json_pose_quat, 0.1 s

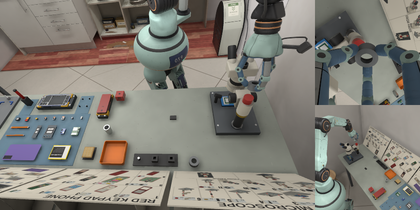R 565 -158 1090, 24 -24 -94, -28 -95 17, 31, tips 0 -25 146, 19 11 146, -21 12 146. Base. Camera 682 -597 1514, -52 33 -79, 67 74 -13
{"arm": {"position": [0.565, -0.158, 1.090], "rotation": [0.105, 0.977, -0.126, 0.139], "gripper": 0.031, "thumb": [0.000, -0.025, 0.146], "index": [0.019, 0.011, 0.146], "middle": [-0.021, 0.012, 0.146]}, "base": [0.000, 0.000, 0.000]}

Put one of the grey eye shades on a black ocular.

{"arm": {"position": [0.536, -0.121, 1.114], "rotation": [0.156, 0.975, -0.011, 0.157], "gripper": 0.017, "thumb": [0.000, -0.016, 0.143], "index": [0.007, 0.004, 0.140], "middle": [-0.008, 0.005, 0.141]}}
